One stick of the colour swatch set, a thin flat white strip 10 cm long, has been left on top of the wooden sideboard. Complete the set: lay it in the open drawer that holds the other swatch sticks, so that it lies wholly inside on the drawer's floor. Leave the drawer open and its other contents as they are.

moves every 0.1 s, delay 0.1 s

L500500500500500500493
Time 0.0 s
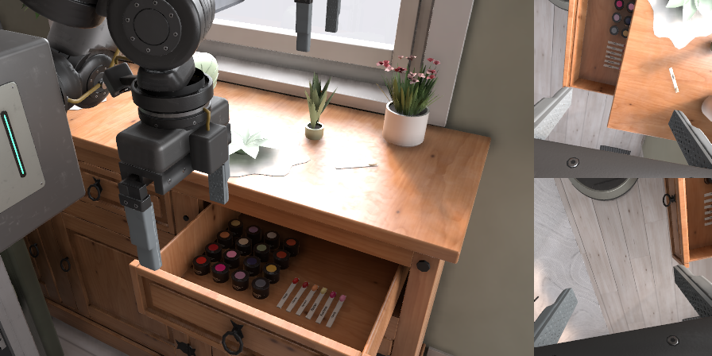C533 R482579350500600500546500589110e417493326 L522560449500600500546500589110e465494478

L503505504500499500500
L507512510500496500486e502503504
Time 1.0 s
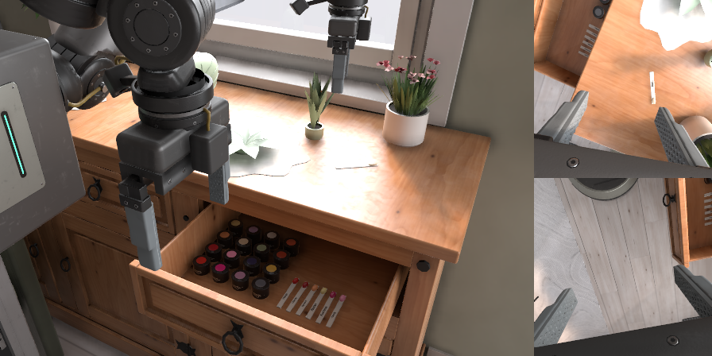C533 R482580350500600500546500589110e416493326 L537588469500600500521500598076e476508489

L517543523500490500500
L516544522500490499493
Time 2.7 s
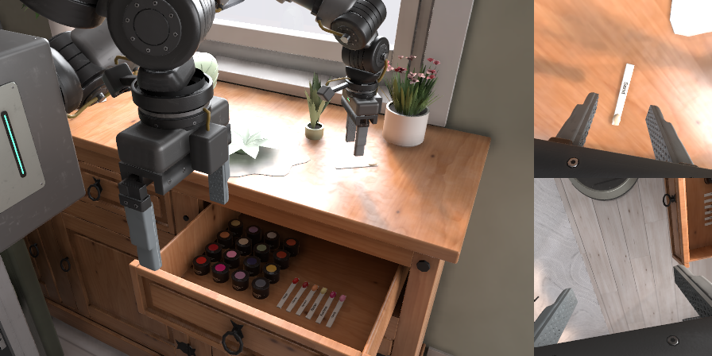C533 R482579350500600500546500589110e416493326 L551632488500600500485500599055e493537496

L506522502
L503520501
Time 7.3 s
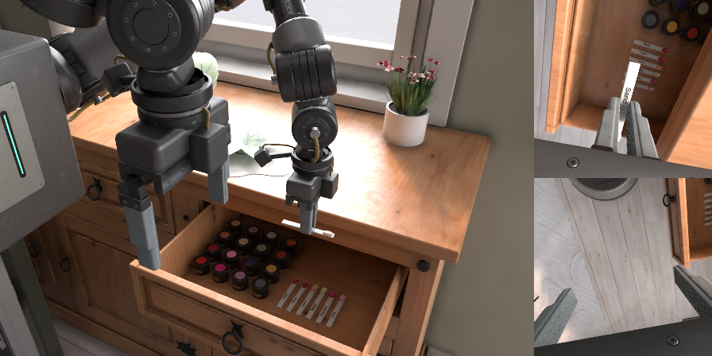C533 R482580350500600500546500589110e416493327 L520639423500600501543499590010e504530468

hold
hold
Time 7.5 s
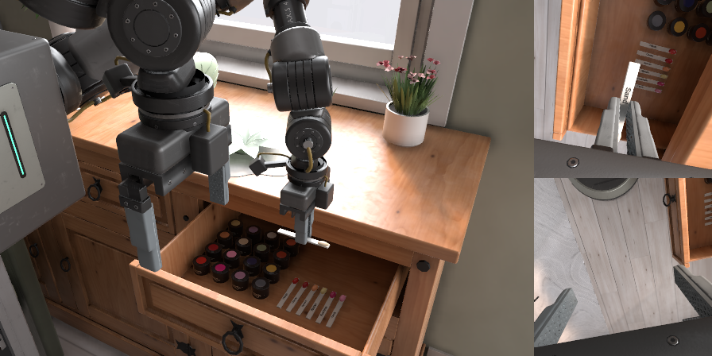C533 R482580350500600500546500589110e417493327 L518642421500600500545500589010e505531466

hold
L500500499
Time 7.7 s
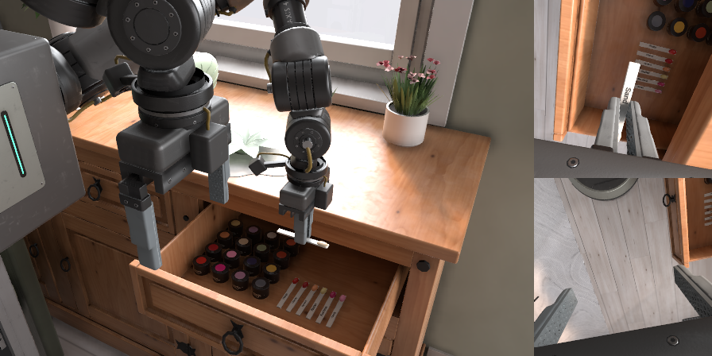C533 R482579350500600500546500589110e417493327 L518642421500600500546500589010e505531466

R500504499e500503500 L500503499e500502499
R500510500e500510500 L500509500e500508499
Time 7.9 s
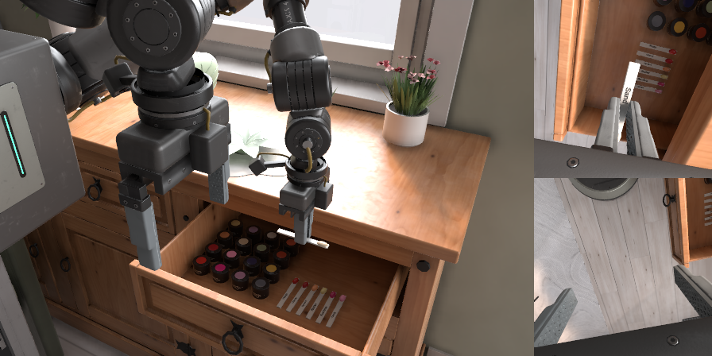C533 R482580350500600500546500589110e416493326 L518642421500600500546500589010e505531466

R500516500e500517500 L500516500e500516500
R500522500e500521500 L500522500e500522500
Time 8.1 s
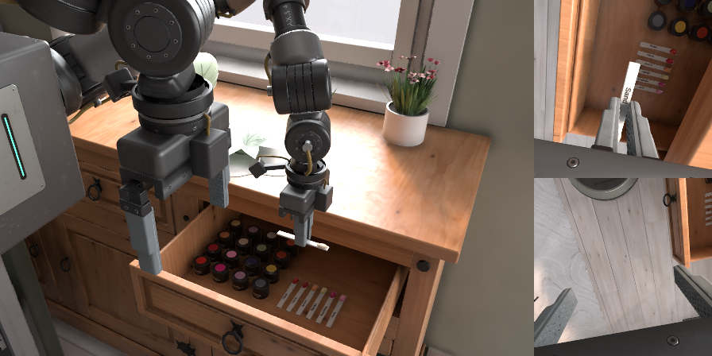C533 R482582350500600500546500589110e417495326 L518643421500600500546500589010e505533466

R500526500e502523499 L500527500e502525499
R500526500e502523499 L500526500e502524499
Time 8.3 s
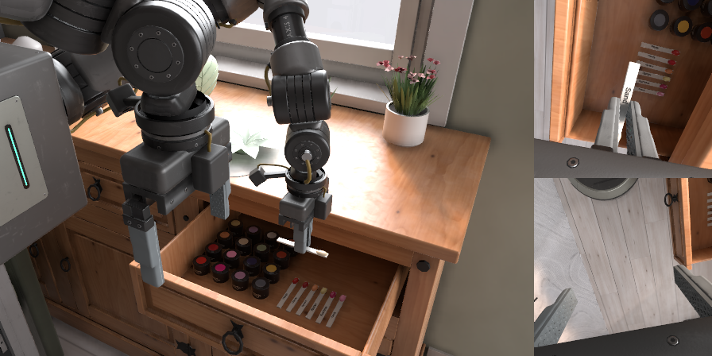C533 R482586350500600500546500589110e417500326 L518648421500600500546500589010e505537466

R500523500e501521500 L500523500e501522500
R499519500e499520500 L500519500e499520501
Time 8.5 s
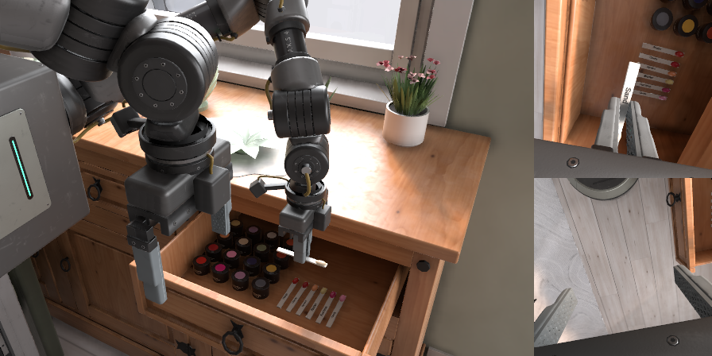C533 R482592350500600500546500589110e417504326 L518654421500600500546500589010e505543465

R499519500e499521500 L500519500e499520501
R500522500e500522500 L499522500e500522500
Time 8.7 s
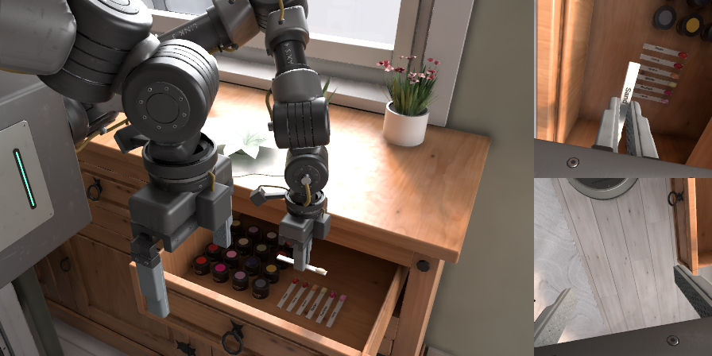C533 R482597350500600500546500589110e417509326 L518659421500600500546500589010e505547465

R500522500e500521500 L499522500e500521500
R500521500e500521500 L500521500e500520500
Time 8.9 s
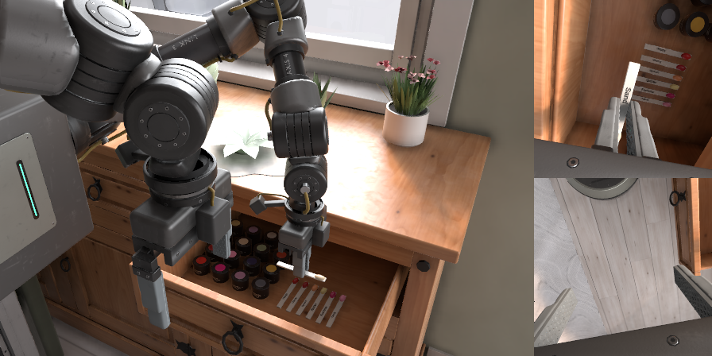C533 R482601350500600500546500589110e417514326 L518663421500600500546500589010e505552465

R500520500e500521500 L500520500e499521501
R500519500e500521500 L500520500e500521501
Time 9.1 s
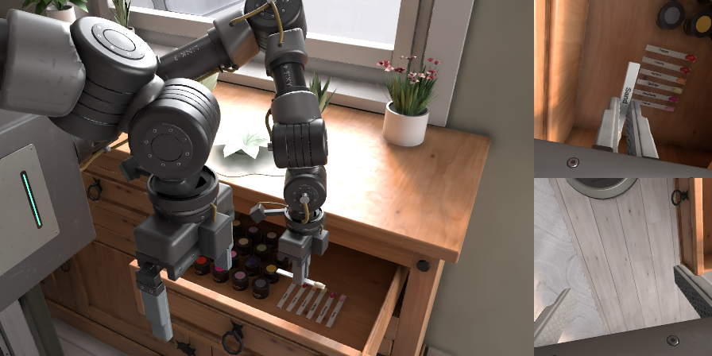C533 R482606350500600500546500589110e417518326 L518668421500600500546500589010e505556465

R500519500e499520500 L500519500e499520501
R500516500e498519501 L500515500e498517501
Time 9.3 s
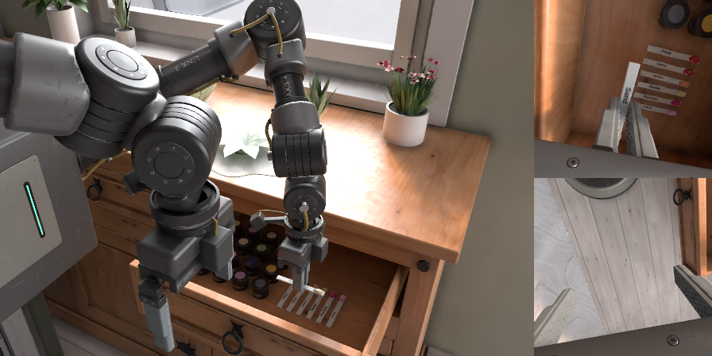C533 R482610350500600500546500589110e417523326 L518672421500600500546500589010e505561465

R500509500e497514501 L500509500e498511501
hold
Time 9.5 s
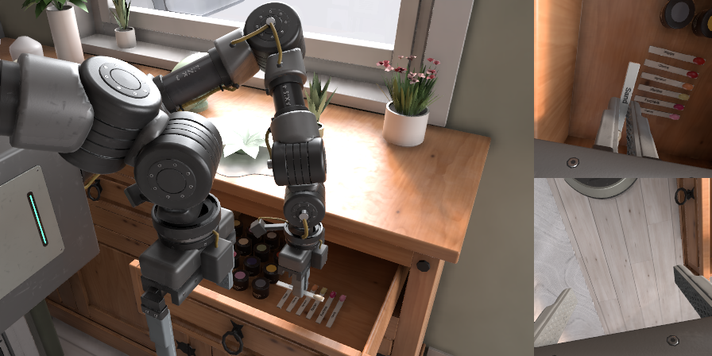C533 R482614350500600500546500589110e417527326 L518676421500600500546500589010e505565466

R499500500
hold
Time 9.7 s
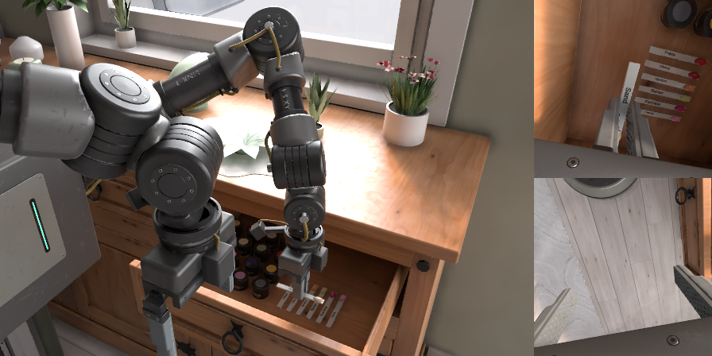C533 R482614350500600500546500589110e416528327 L518677421500600500546500589010e505566466

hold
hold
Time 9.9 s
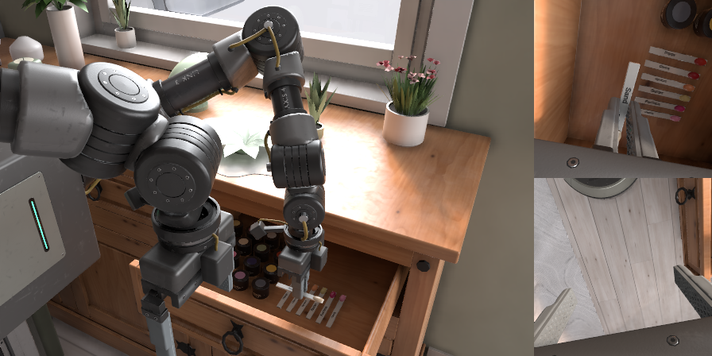C533 R482614350500600500546500589110e416528326 L518676421500600500546500589010e505566466

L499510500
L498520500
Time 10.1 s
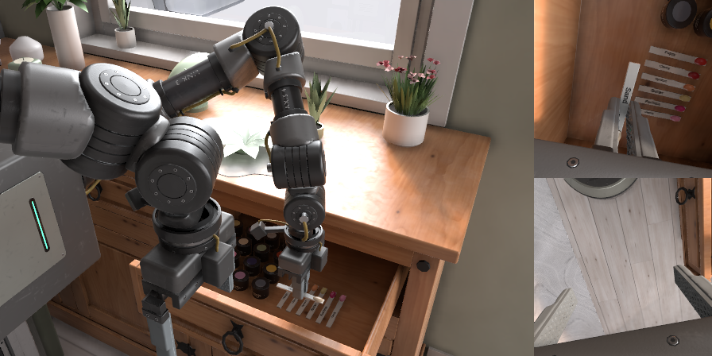C533 R482614350500600500546500589110e417528326 L518677421500600500546500589010e505566466

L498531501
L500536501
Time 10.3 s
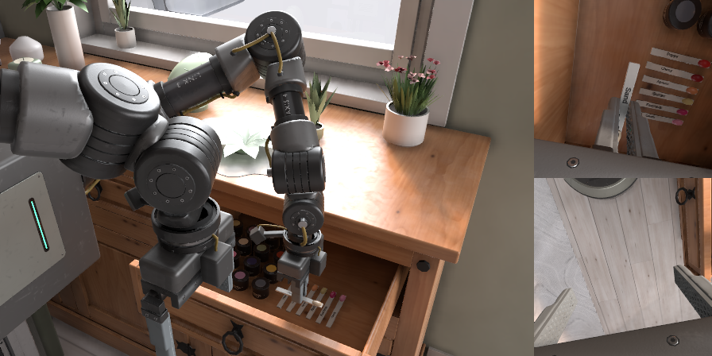C533 R482614350500600500546500589110e417528326 L518681421500600500546500589010e506568465

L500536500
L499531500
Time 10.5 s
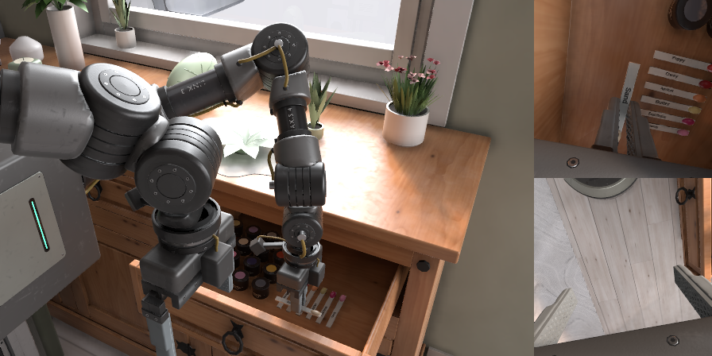C533 R482614350500600500546500589110e417528326 L518688421500600500545500589010e509574463

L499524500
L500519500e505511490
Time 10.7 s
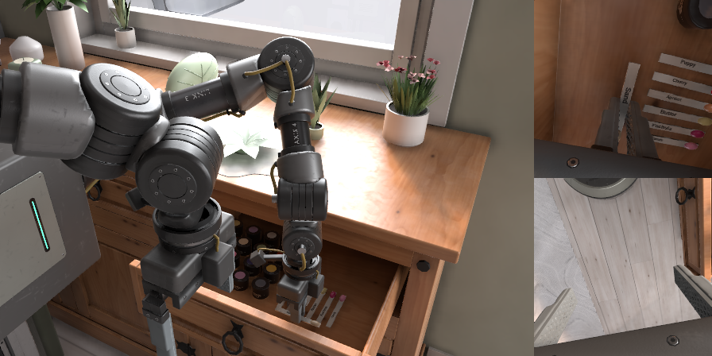C533 R482615350500600500546500589110e417528326 L518695421500600500545500589010e511579461

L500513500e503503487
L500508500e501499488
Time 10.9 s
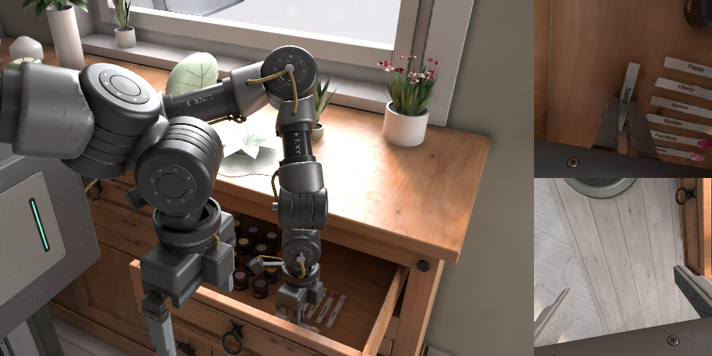C533 R482614350500600500546500589110e417528326 L518700421500600500546500589010e512581459

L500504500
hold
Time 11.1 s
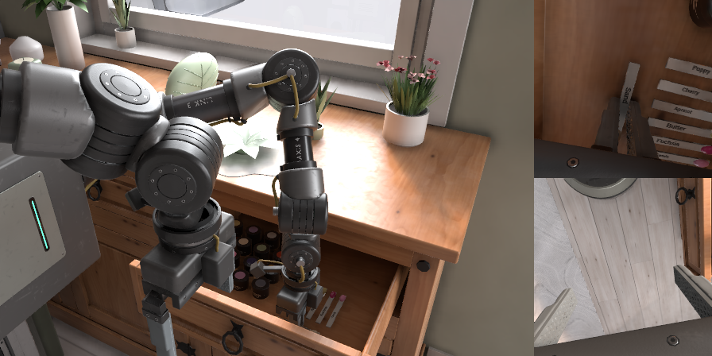C533 R482615350500600500546500589110e417528326 L518702421500600500546500589010e512581457

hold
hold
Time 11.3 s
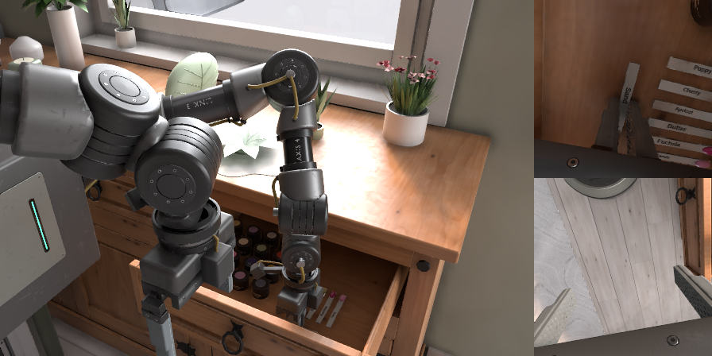C533 R482614350500600500546500589110e417528327 L518702421500600500546500589010e512581456

hold
L499500500500500500510
L499500500500500500507
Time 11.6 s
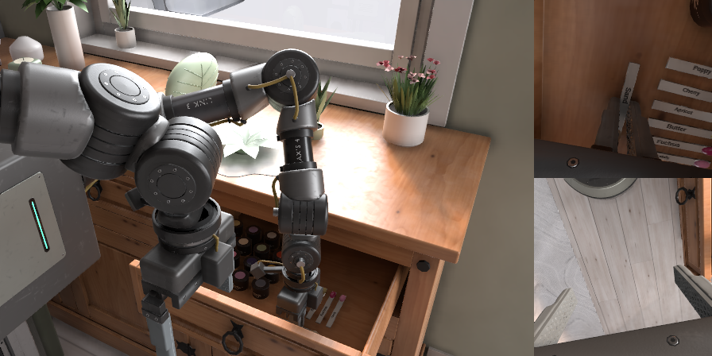C533 R482614350500600500546500589110e417528327 L518702421500600500546500589010e512581456

hold
hold
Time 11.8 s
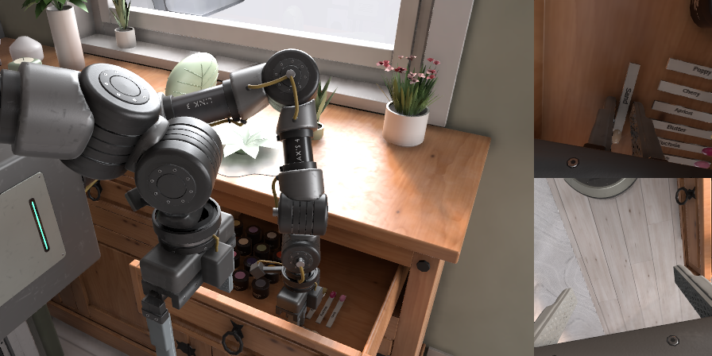C533 R482615350500600500546500589110e417528326 L518702421500600500545500589020e512581456

hold
L500495500
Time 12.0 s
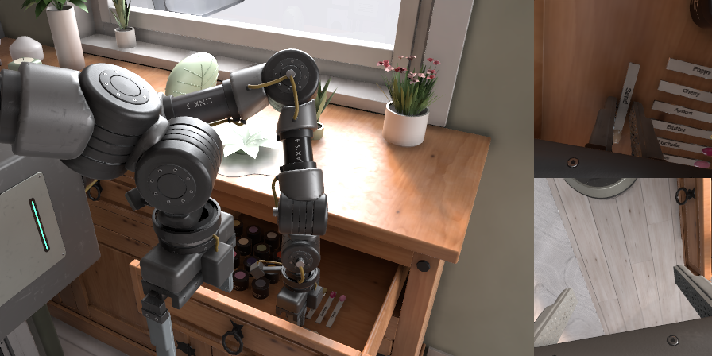C533 R482614350500600500546500589110e417528326 L518702421500600500545500589017e512581456

L500487500e497494508
L500476499e495489514
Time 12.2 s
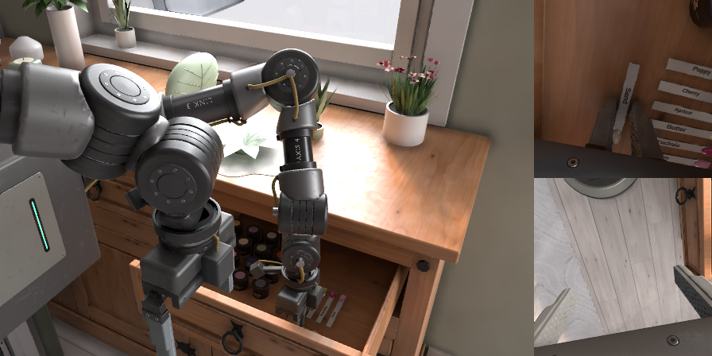C533 R482615350500600500546500589110e417528326 L518701421500600500546500589017e512580457

L500466499500500500527e492482514
L500458500e488472512
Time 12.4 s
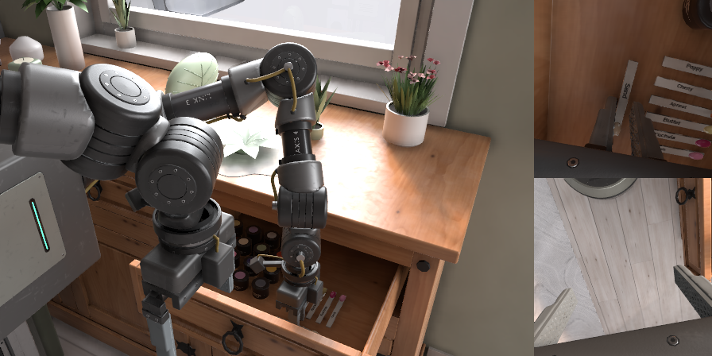C533 R482615350500600500546500589110e417528326 L518696421500600500545500589017e511578460

L500454500e486473515
L500453500e485476518
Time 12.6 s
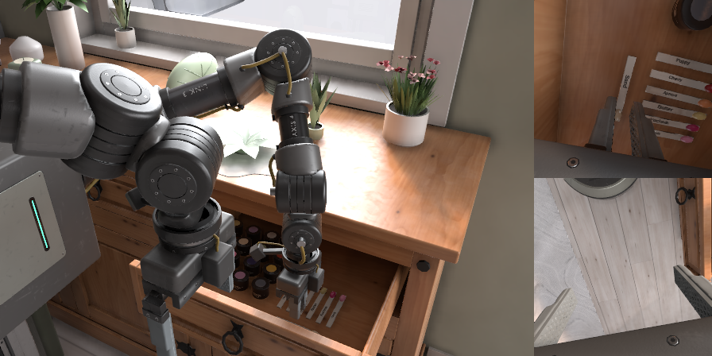C533 R482615350500600500546500589110e417528326 L518688421500600500546500589023e508572463

L500456500e485477514
L500466499e488481508
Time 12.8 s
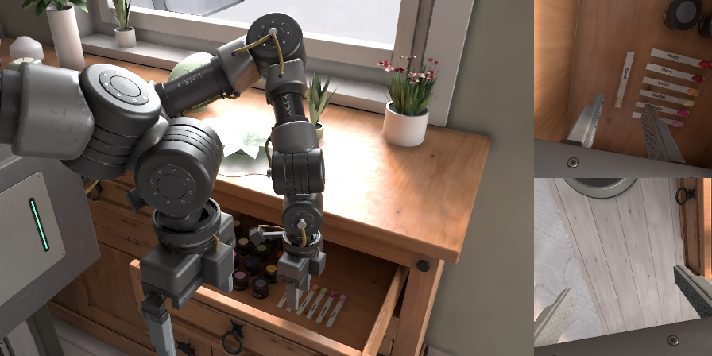C533 R482615350500600500546500589110e417528326 L518678421500600500546500589044e505567467

L500478499
L500490499
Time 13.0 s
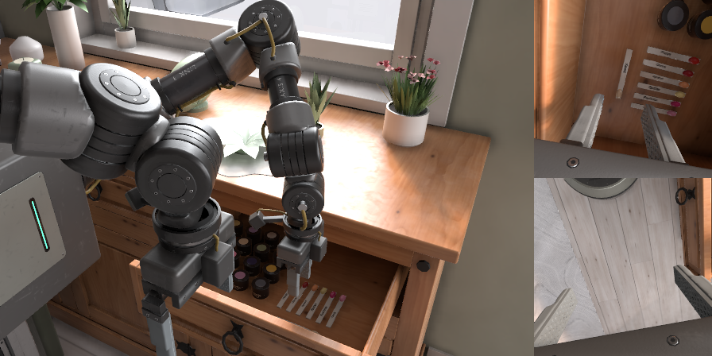C533 R482614350500600500546500589110e417528326 L518670421500600500546500589044e502563469

L500497500
hold
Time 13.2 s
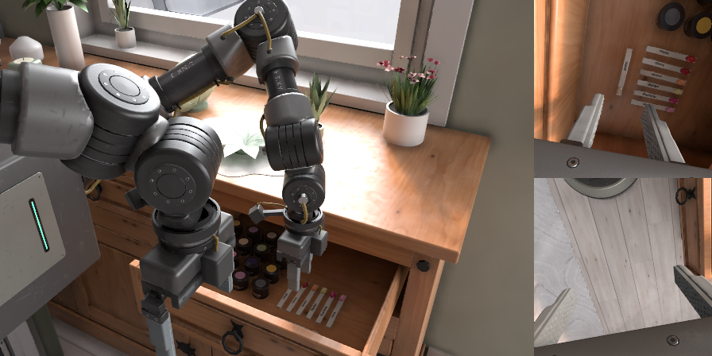C533 R482614350500600500546500589110e417528326 L518667421500600500546500589044e501561469

hold
hold
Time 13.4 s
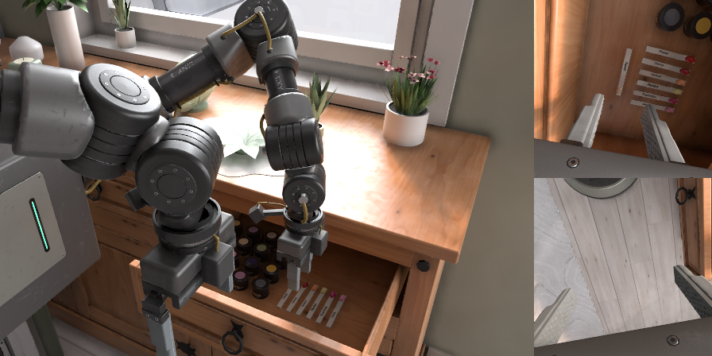C533 R482615350500600500546500589110e417528326 L518667421500600500546500589044e501561469

hold
hold
